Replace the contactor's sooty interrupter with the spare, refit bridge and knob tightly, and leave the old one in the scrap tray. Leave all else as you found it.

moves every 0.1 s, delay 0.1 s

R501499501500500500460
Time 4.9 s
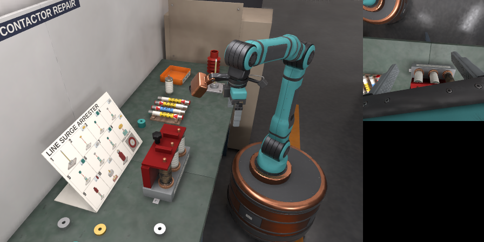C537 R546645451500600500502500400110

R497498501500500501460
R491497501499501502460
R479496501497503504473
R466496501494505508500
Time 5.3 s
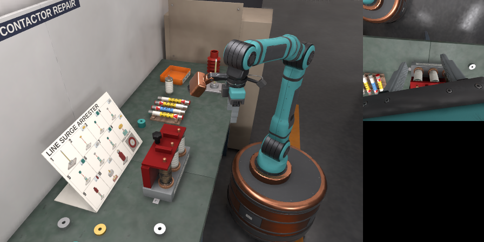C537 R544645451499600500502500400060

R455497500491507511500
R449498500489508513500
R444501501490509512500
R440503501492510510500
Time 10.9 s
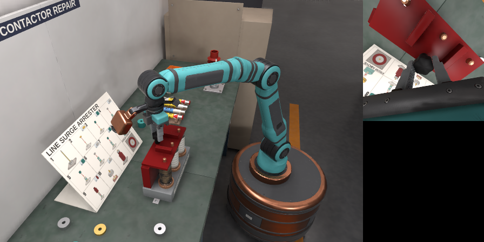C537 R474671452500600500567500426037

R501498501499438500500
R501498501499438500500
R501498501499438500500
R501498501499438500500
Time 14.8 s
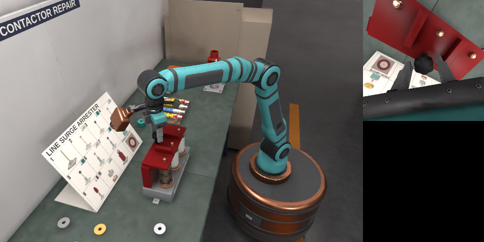C537 R474671452501600500528500404049

R501498501500565500500
R501499501500565500500
R501499501501565500500
R501498501501565500500
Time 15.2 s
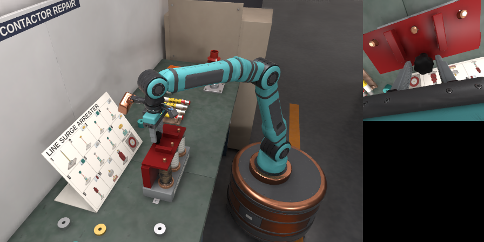C537 R474671452500600499457499410049

R501498501500565500500
R501498501500565500500
R501498501500566500500
R501498501500566499500
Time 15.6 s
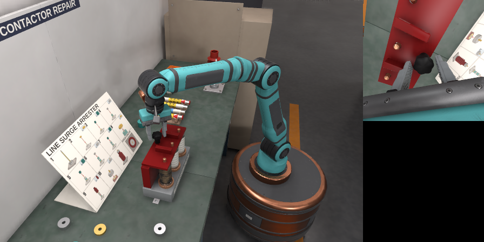C537 R474671452500600500402500482049

R501499501500565499500
R501499501500561499500
R501499501500542500500
R501498501500520500500
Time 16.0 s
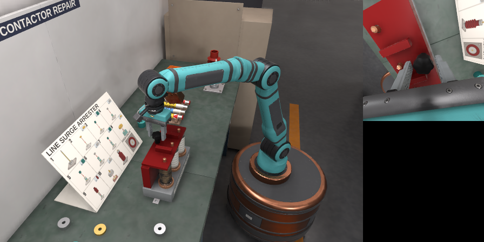C537 R474671452500600500413500549049

hold
hold
hold
R501499501500488500460
R501499501500475500460
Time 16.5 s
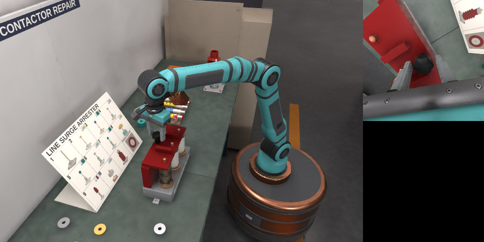C537 R474671452500600500418500557049

R501498501500457500460
R501498501500445500500
R501498501500437500500
R501498501500435500500
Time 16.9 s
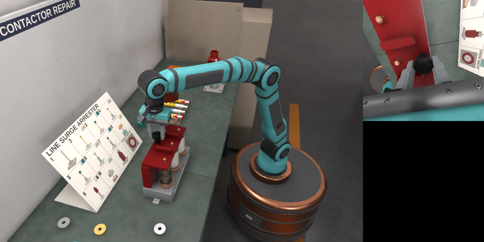C537 R474671452500600500401500515037

R501498501500434500500
R501498501500435500500
R501498501500435500500
R501498501500435500500
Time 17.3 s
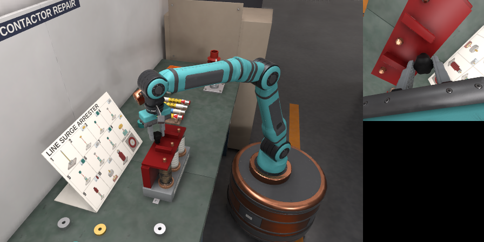C537 R474671452500600500423500436037

R501498501500434500500
R501498501500434500500
R501498501500435500500
R501498501500435500500
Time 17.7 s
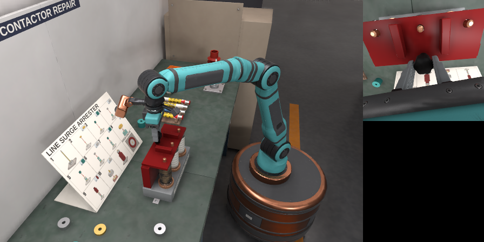C537 R474671452500600500496500400037

R501498501500435500500
R501498501500434500500
R501498501500434500500
R501498501500434500500
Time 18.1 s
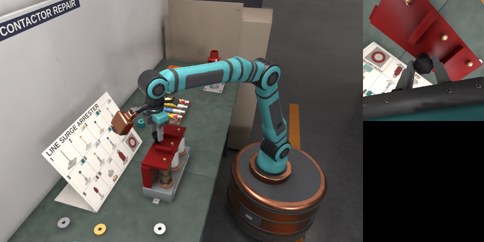C537 R474671452500600500578500437037

R501498501500435500500
R501498501500435500500
R501498501500435500500
R501498501500434500500
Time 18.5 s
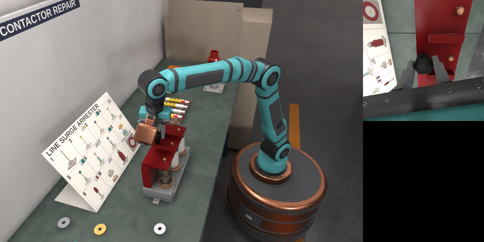C537 R474671452500600500600500506037

R501498501500434500500
R501498501500435500500
R501498501500435500500
R501498501500435500500
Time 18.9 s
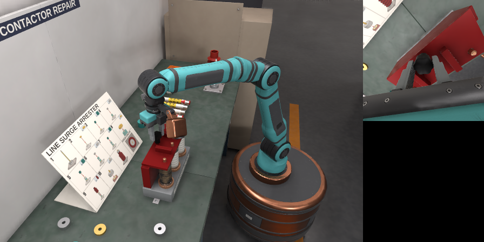C537 R474671452500600500563500578037

R501498501500434500500
R501498501500438500500
R501498501500458500500
R501498501500480500500
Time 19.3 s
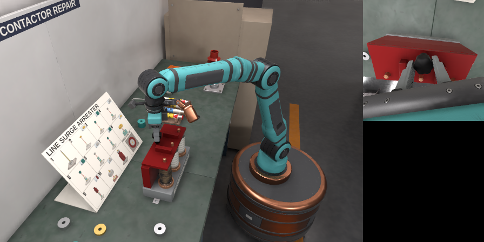C537 R474671452500600500485500599037

hold
hold
hold
R501498501500512500512
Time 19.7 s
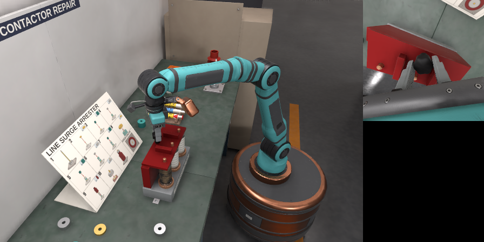C537 R474671452500600500468500595037

R501498501500525500500
R501498501500543500500
R501499501500555500500
R501499501500563500500
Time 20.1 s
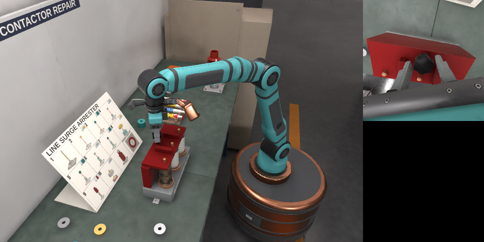C537 R474671452500600500495500600049

R501499501500565500500
R501498501500565500500
R502498501499565500500
R502498501499565500500
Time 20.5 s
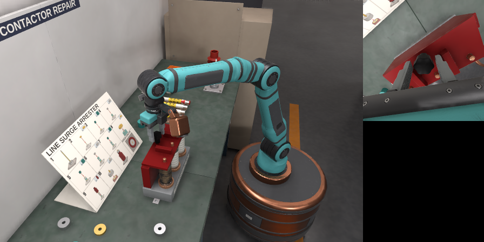C537 R474671452500600501569499572049

R501499502500565501500
R501499501500565501500
R501499501500566500500
R502498501500566500500
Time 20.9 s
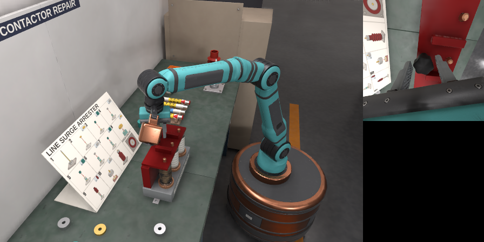C537 R474671452500600500600500497049

R501498501500565500500
R501498501500565501500
R501498501500565501500
R501498501500565501500
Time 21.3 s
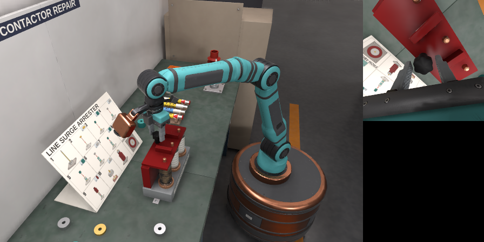C537 R474671452501600500565499424049

R501499501500565500500
R501499501500566500500
R501498501501566500500
R501498501501565500500
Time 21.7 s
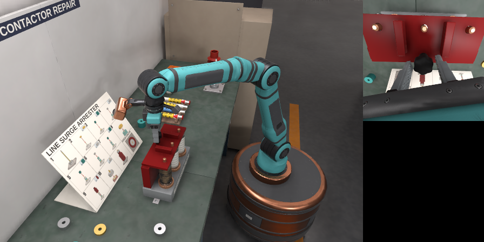C537 R474671452500600499487499401049

R501498501501565500500
R501499501500565500500
R501498501500565500500
R501498501500565500500
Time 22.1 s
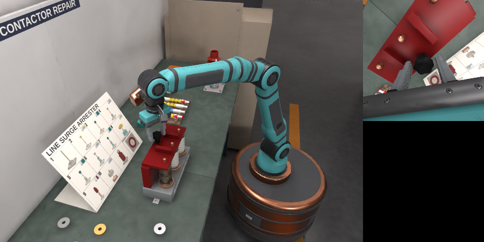C537 R474671452500600500418500443049

R501498501500565500500
R501499501500565500500
R501499501500562499500
R501499501500542499500
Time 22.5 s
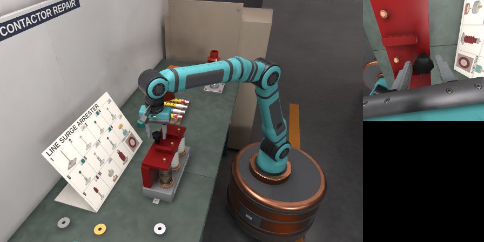C537 R474671452499600500403499523049

R501498501500520499500
R501498501500505500500
hold
hold
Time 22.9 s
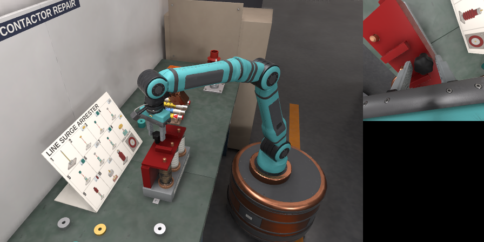C537 R474671452500600500418500557049

R502499501500488500460
R502499501500475500460
R501498501500457500463
R501498502500444500500
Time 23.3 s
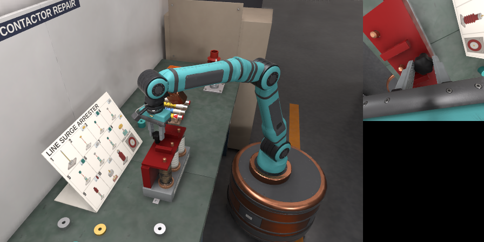C537 R474671452500600500409500540037

R501498502500437500500
R501498502500435500500
R501498501500435500500
R501498501500434500500
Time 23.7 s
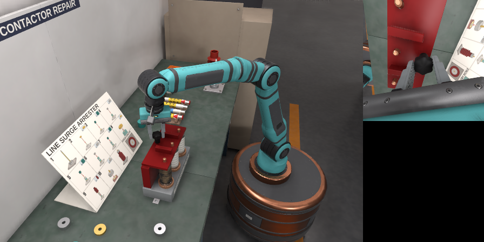C537 R474671452500600500404500473037

R501498501500434500500
R501498501500435500500
R501498501500435500500
R501498501500435500500
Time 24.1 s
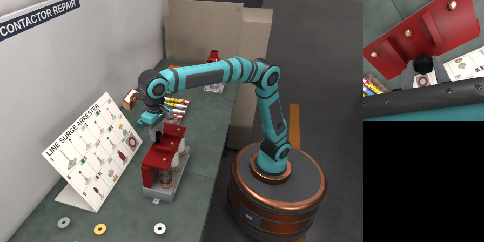C537 R474671452500600500456500410037

R501498501500434500500
R501498501500434500500
R501498501500435500500
R501498501500435500500
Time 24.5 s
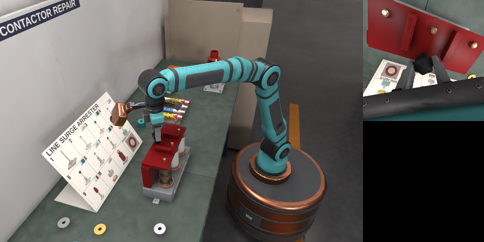C537 R474671452500600500537500407037

R501498501500435500500
R501498501500434500500
R501498501500434500500
R501498501500435500500
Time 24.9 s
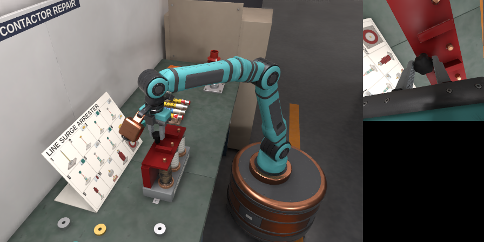C537 R474671452500600500594500465037

R501498501500435500500
R501498501500435500500
R501498501500434500500
R501498501500434500500
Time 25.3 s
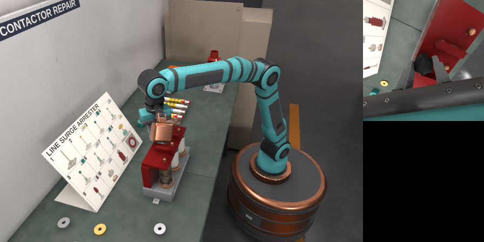C537 R474671452500600500589500546037

R501498501500435500500
R502498501500435500500
R502498501500435500500
R502498501500438500500
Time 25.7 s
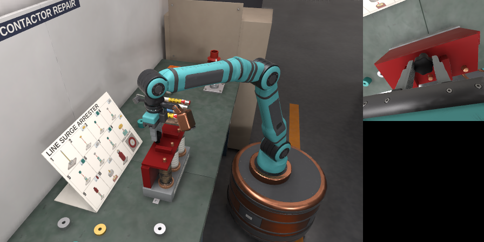C537 R474670452500600500515500599037

R502498501500458500500
R502498501500480500500
hold
hold
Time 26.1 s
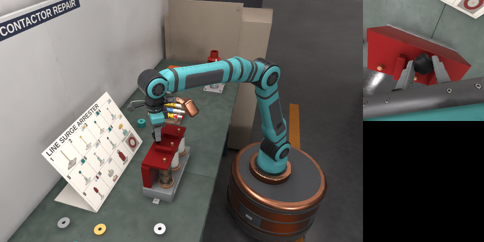C537 R474670452500600500469500595037

hold
R502498501499512500512
R502498501499525500500
R501498501500543500500
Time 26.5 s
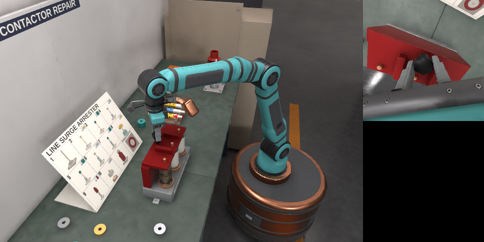C537 R474670452500600500475500597049

R500499501500555500500
R500499501500563500500
R501499502500565500500
R502498502499566500500
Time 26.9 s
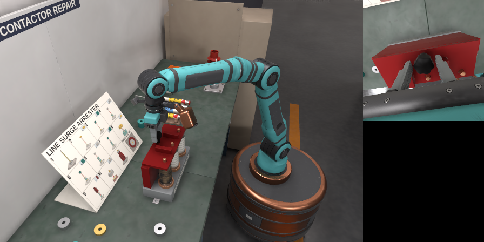C537 R474670452500600500543500590049

R501499501499565500500
R501498501500565500500
R501499501500565500500
R501498501500566501500
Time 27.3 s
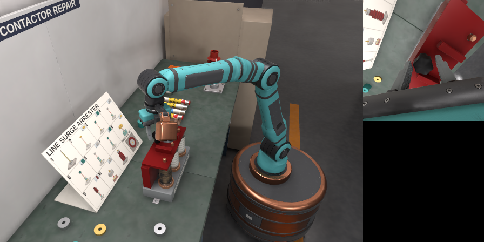C537 R474670452501600500596499528049

R502498501500565501500
R502498501500565501500
R501499501500565500500
R501499501500566500500
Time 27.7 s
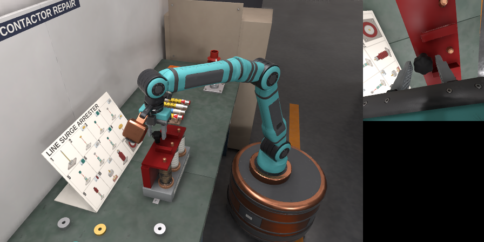C537 R474670452500600500590500457049

R501498501500565500500
R501498501500565501500
R501498501500565501500
R501499501501566500500
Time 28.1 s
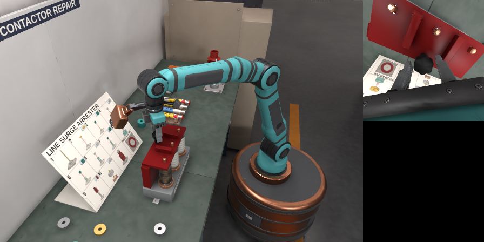C537 R474670452501600500529500404049

R501499501501565500500
R501499501501565500500
R501498501500565500500
R501498501500566500500
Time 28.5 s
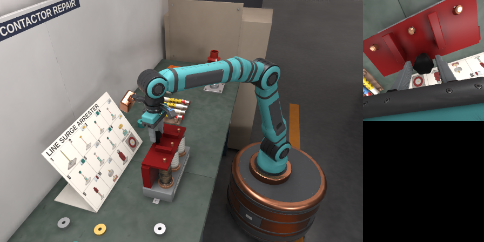C537 R474671452500600500448500414049

R501498501500565500500
R501498501500565500500
R501498501500565500500
R501498501500565500500
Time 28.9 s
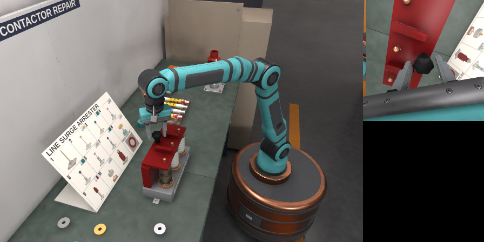C537 R474670452500600500402500481049

R501499501500562499500
R501499501500542499500
R501499501500520499500
R501498501500505500500
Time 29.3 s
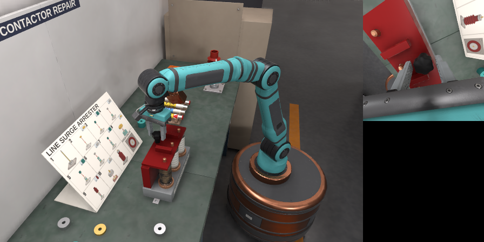C537 R474670452500600500415500553049

hold
hold
R501499501500488500460
R501499501500475500460
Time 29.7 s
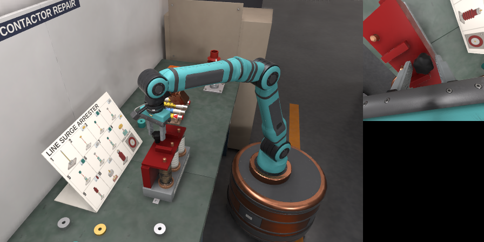C537 R474670452500600500417500556049

R501498501500457500460
R502498502500445500490
R502498502500437500490
R502498502500435500490
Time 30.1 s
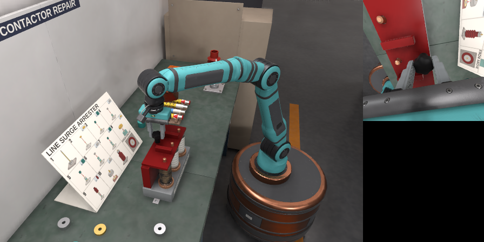C537 R474670452500600500400500504036

R501498502500434500500
R501498502500434500500
R501498502500435500500
R501498501500435500500
